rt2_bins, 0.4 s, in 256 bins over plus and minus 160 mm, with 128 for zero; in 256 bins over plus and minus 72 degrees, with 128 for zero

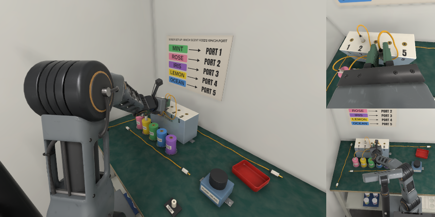R 511 298 219, 93 21 -30, 24 -97 7, 14. Base. Camera 94 -205 530, 55 69 -47, 78 -63 -2

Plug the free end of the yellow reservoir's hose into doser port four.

0 155 142 131 137 114 108 255 128 128 128
